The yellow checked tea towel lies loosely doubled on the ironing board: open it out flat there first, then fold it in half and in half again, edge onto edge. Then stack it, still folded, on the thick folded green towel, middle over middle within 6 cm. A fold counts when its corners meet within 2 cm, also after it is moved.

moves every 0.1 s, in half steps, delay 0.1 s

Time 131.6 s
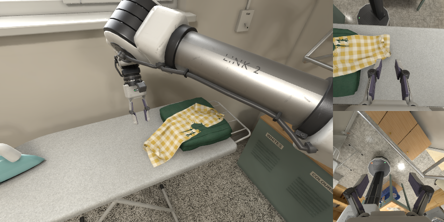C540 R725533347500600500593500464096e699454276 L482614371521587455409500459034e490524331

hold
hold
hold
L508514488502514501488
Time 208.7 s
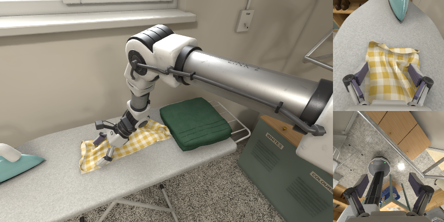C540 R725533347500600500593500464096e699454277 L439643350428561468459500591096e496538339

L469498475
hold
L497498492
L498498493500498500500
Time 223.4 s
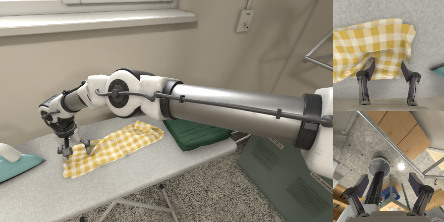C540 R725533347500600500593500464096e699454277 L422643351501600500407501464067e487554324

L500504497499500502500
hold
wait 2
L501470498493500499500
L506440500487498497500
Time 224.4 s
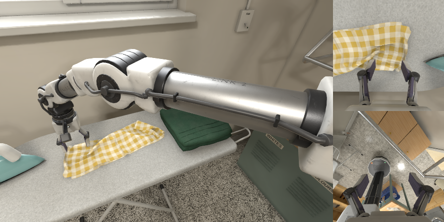C540 R725533347500600500593500464096e699454277 L425632354504600491407501462066e484543322

L556448530486498495500e492474488
L562446538484498494500e503472505
L568440541482498493500e518468531
L575438542481496491500
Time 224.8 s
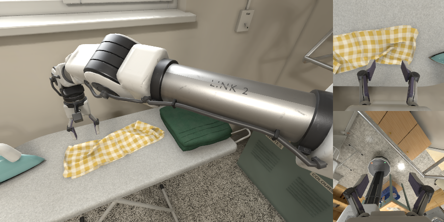C540 R725533347500600500593500464096e699455277 L434622361508598482408500461066e483537321

L577436543481496491500
L566448534485498493500
L539470516
hold
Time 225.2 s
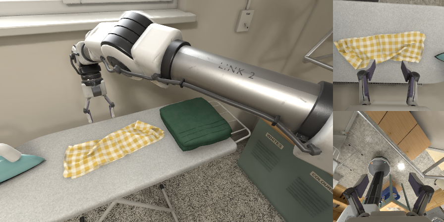C540 R725533347500600500593500464096e699455277 L448611370513594470409499459066e489531330

hold
hold
L476528479510500504460
L449560467522502508460
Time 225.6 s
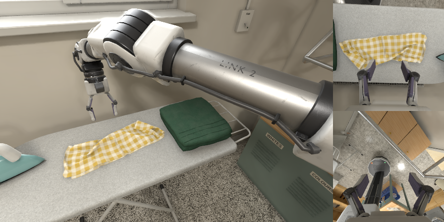C540 R725533347500600500593500464096e699454276 L449610371514594469409500459066e489530331

L432578457528504511460
L430576458529506512469
L433572461529504512500e484532470
L441568464528504511500e497526492
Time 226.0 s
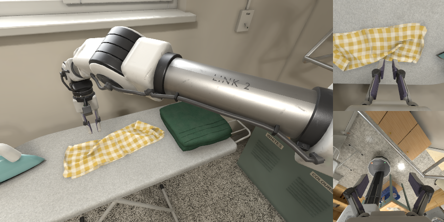C540 R725533347500600500593500464096e699454276 L437624364508598484408501462020e483537322

L456556472522502511500e510526516
L473546482513502509500
L488540489
L497538495
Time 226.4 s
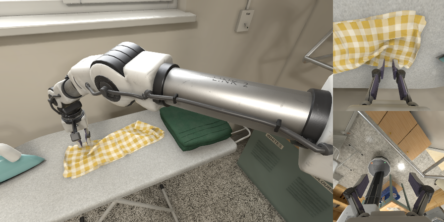C540 R725533347500600500593500464096e699454277 L427637359502600499407501463020e484542323

L503524497
L501508496503500503500
L491504492506500502500
L476504487509500502500
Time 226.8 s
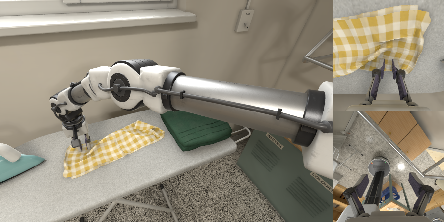C540 R726533347500600500593500464096e699454277 L427642359500600500407500464020e488549327

L468502485512500505500
L468502485512500505500
L481502489507500504500
L492498493502498501500
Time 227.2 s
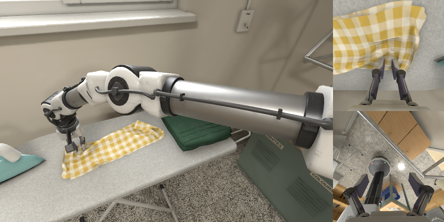C540 R725533347500600500593500464096e699454277 L422641357498600507407501464019e487552325

L500470497495488496500
L507440498489478491500
L527432508485472487500
L552444516483470486500
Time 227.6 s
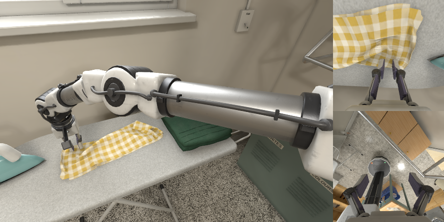C540 R725533348500600500593500465096e699454277 L420637357501600504410503457020e485550324

L571460525483468486500
L580472533483470486500
L586478535483470486500
L586480535483470486500
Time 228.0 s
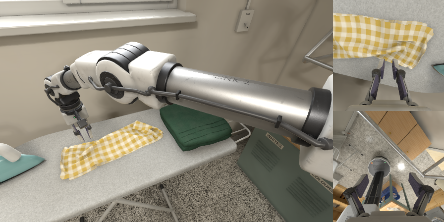C540 R725533347500600500593500464096e699454277 L432629362511599494421505438020e485541325

L586478535485472484500
L586478532485472484500
L587476534485470484500
L587476534485470484500
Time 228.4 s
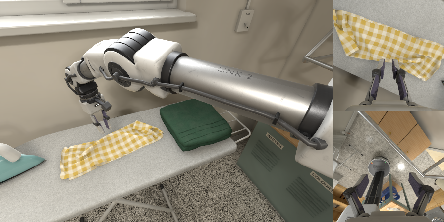C540 R725533347500600500593500464096e699454277 L448625371523596486436504423020e488537330

L586478535485470484500
L580480533485472484500
L552486519491482489500
hold
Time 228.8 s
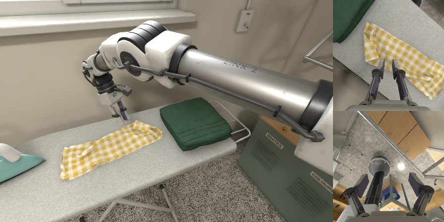C540 R725533347500600500593500464096e699454276 L465622379536592482454500411020e494536337

hold
hold
hold
L526526485502498501494
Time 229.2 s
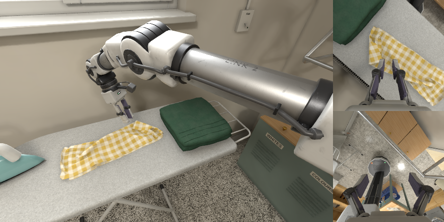C540 R725533347500600500593500464096e699454276 L467621380538591482456500410020e494536338

L547554477505498504500
L552560477506498505500
L541550480
L526542485503498503500
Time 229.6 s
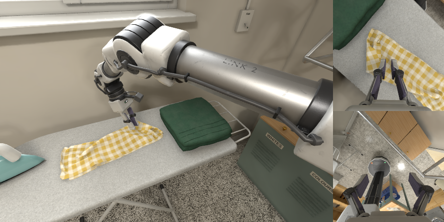C540 R725533347500600500593500464096e699454276 L474630377536592484457501410014e491533334

L515536492
L507532495
L504528495
L501516496
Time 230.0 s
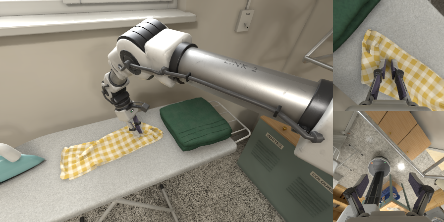C540 R725533347500600500593500464096e699454277 L478639376536592485458501409014e494535337

hold
hold
hold
L503500497
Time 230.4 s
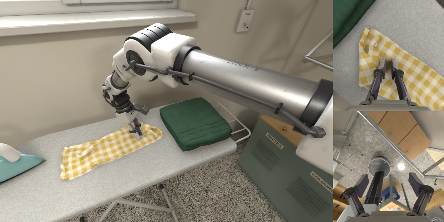C540 R725533347500600500593500464096e699454276 L478641376536592485458502409014e495537339

L506502505500500500535
L514504517
L517506523
hold
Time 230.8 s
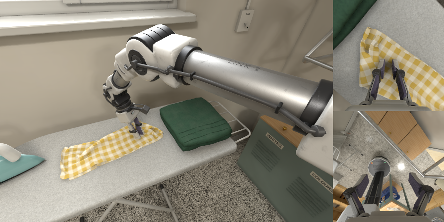C540 R725533347500600500593500464096e699454277 L478641377536592485458501409026e497538340

L504504501
L501504498501500498497
hold
hold
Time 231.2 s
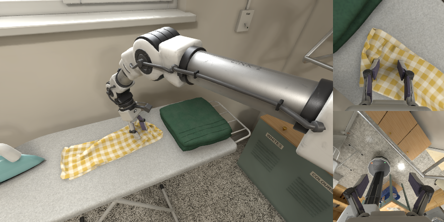C540 R725533347500600500593500464096e699454277 L479641379535592484458501409048e499540343

L504504498503500500500
hold
hold
L503504497
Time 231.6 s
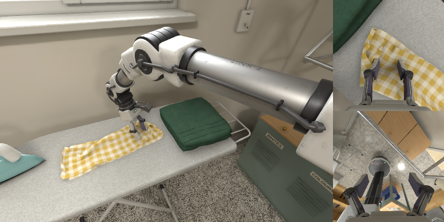C540 R725533347500600500593500464096e699454277 L480641379535592485458501409047e499539342

hold
L504506498501500498526
L509508508
L515512516
L512510513
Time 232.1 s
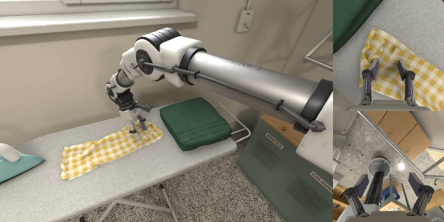C540 R725533347500600500593500464096e699454277 L480642380535592484458501409061e500540343

hold
L506504500504500498500
hold
hold
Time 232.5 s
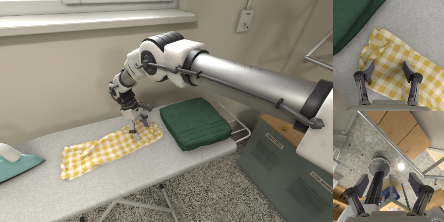C540 R725533347500600500593500464096e699454277 L481642382535592484458500409074e502542345

hold
hold
L511510509504500498522
L518514519
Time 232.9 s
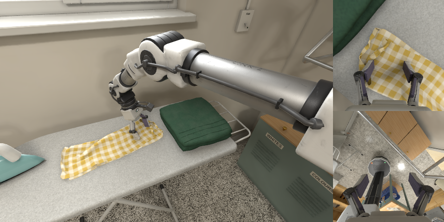C540 R725533347500600500593500464096e699454277 L481643382535592484458500409074e502542345

L518514519
hold
L503500500
hold
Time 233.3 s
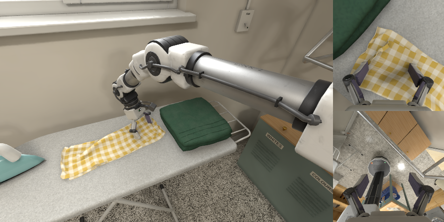C540 R725533348500600500593500464096e699454277 L483644385535592484458500409096e504544347

hold
hold
hold
L501468496500522497500
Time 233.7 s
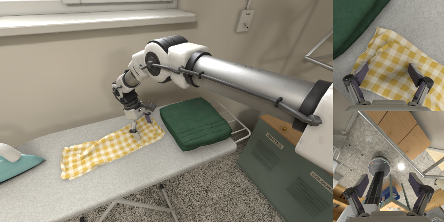C540 R725533347500600500593500464096e699454277 L483644385535592485458501409096e504544347

L500436494500542497500
L492414491498554499500
L488410484498556499500
L482412479497558497500
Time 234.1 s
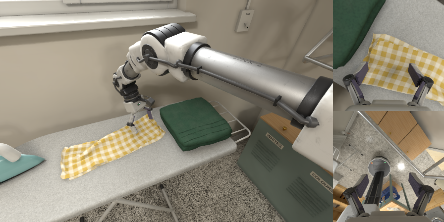C540 R725533348500600500593500464096e699454276 L482635384531592476438501422096e502537346

L477414475496558499500
L473414474494558500500
L473420476496554499500
L483446483496536499500
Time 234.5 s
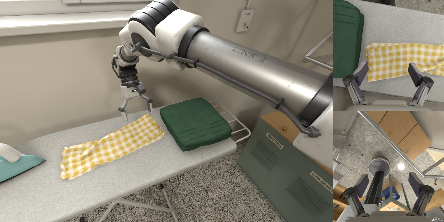C540 R725533347500600500593500464096e699454276 L478618381520591464412501453096e497526340

hold
hold
hold
hold
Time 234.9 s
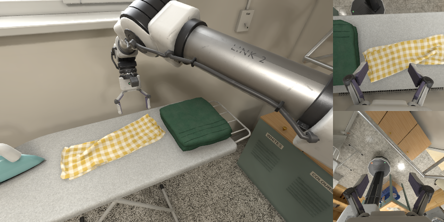C540 R725533347500600500593500464096e699454276 L475612379515591460406501467096e496523338

hold
L501496493
hold
hold
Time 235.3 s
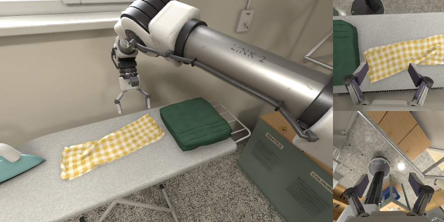C540 R725533347500600500593500464096e699454276 L475612379514590460406500467096e496523338

L501496496
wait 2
L524526494509490505460
L545554494518480510460
L559568493522474511460
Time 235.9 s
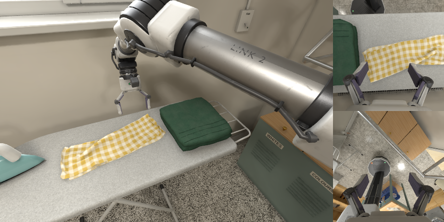C540 R725533347500600500593500464096e699454276 L477614379514591462406500465093e495523337

L558568495522474511460
L555564495522474511467
L552562495522476508500
L538552496516484506500
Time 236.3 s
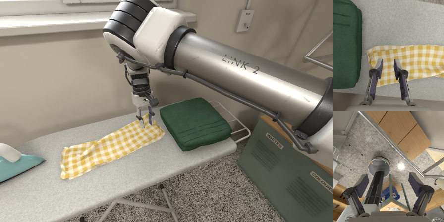C540 R725533347500600500593500464096e699454276 L488628379511597477414498449019e489525330

L521544494510492504500
L508536497504496501500
L505532497
L503520497
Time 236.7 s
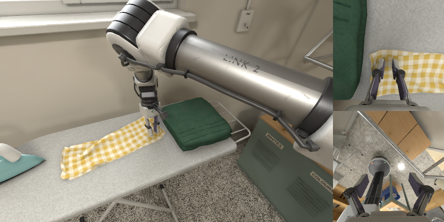C540 R725533347500600500593500464096e699454277 L493639378510598485418500442019e491526333

hold
hold
hold
hold
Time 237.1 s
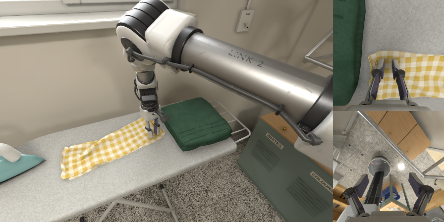C540 R725533347500600500593500464096e699454276 L493641379510599486419500442019e494527336

L512498495500500500504
L527498494
L535498493
L532498494
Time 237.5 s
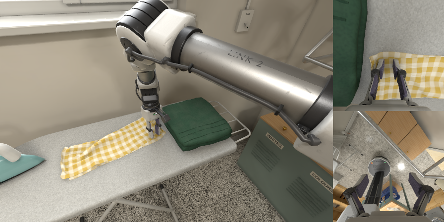C540 R725533347500600500593500464096e699454277 L495641379510599486419500442023e494526336

L522498493
L511492494
L502466494495504496500
L492438493491508495500
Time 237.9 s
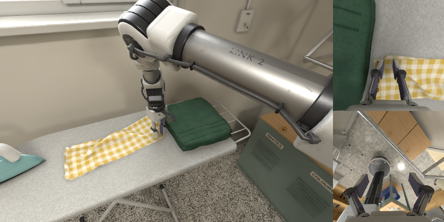C540 R725533347500600500593500464096e699454277 L500641378510599486419500442023e494525337

L468430491488510492500
L441438488487510491500
L423448488485512493500
L414454489485512493500
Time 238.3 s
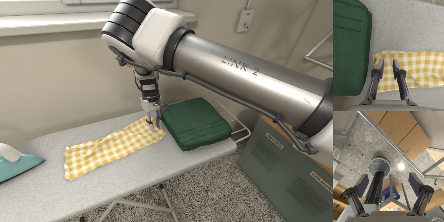C540 R725533347500600500593500464096e699454276 L493629378513597478415500447023e488525329

L411456489487512494500
L410458488487512494500
L410458488486512495500
L417458489486512495500
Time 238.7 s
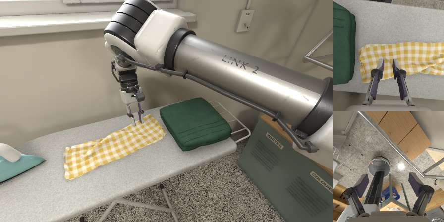C540 R725533347500600500593500464096e699454277 L475621376517593468411501454023e490526332

L450472494
L483488496497504500500
L498494496
hold
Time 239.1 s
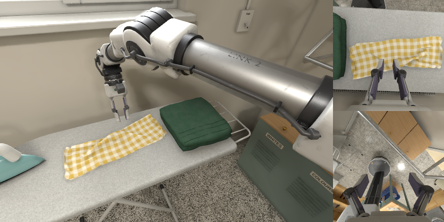C540 R725533347500600500593500464096e699454276 L463616376518591462409500459023e496531339

hold
L536518507503494503527
L567540521507486504500
L584550528510482506500
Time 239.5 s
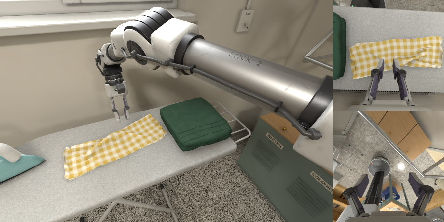C540 R725533347500600500593500464096e699454276 L465618376517591462409500458027e496530340

L583548527510480506500
L580548527512480505500
L574546525510482504500
L556542517509486502500
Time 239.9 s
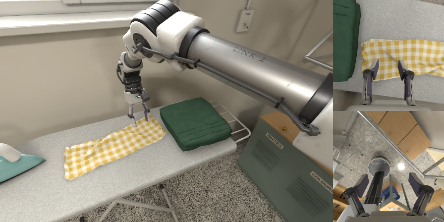C540 R725533347500600500593500464096e699454276 L482628383518594470416499446050e500528343

L539538513506490502500
L522534506
L510534501503498500500
L504534498
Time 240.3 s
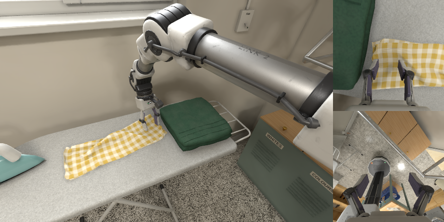C540 R725533347500600500593500464096e699454276 L491637386518595475420499440050e505530348

L501530496
L501518496
hold
hold
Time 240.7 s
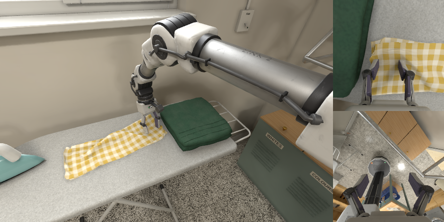C540 R726533346500600500593500464096e699454276 L491642386518595476420500440051e508535351

hold
L501514496500500500490
L500512494500500500490
L500512494498500499490
